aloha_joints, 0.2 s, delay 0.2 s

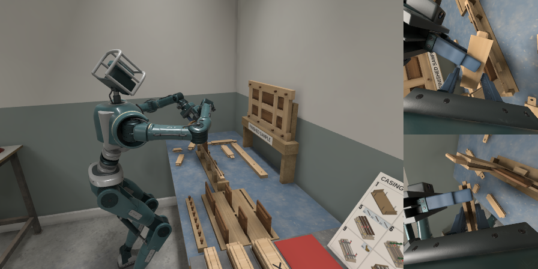R joints 86 35 -74 93 117 -66 32, 477 -5 281, -6 74 -67, 35 -61 -71, 21. L joints 82 37 -68 107 82 -64 -82, 505 16 278, 35 -61 -71, -35 62 -70, 50. Torso joints 328. Base. Camera -124 -1293 692, 43 84 -33, 89 -46 -3
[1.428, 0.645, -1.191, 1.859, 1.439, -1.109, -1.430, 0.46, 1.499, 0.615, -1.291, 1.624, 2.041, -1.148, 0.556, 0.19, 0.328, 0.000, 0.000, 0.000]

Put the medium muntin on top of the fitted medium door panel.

[1.461, 0.723, -1.141, 1.914, 1.514, -1.162, -1.420, 0.46, 1.500, 0.615, -1.291, 1.625, 2.041, -1.148, 0.557, 0.00, 0.328, 0.000, 0.000, 0.000]
